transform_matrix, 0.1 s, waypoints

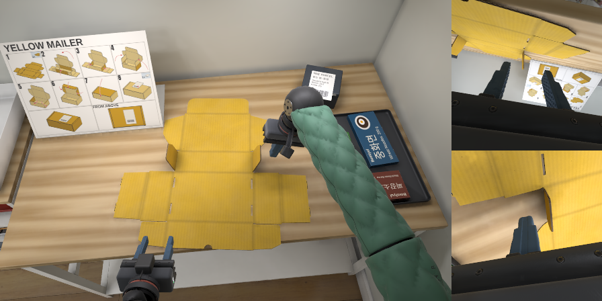R 725 -547 71, 6 23 -97, 23 94 24, 0. L 540 -200 94, 84 -20 -51, 23 97 0, 50. Base. Camera 298 -343 832, 52 -8 -85, -22 -97 -4
right matrix: -0.972 0.228 0.055 0.725 0.235 0.945 0.229 -0.547 0.000 0.236 -0.972 0.071; gripper: 0.000
left matrix: -0.494 0.234 0.837 0.540 0.119 0.972 -0.201 -0.200 -0.861 0.001 -0.508 0.094; gripper: 0.050
base: 0.000 0.000 0.000

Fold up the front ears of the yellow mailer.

right matrix: -0.973 0.223 0.059 0.719 0.230 0.944 0.236 -0.547 -0.003 0.243 -0.970 0.091
left matrix: -0.615 0.233 0.753 0.547 0.144 0.972 -0.183 -0.194 -0.775 -0.004 -0.632 0.107; gripper: 0.036
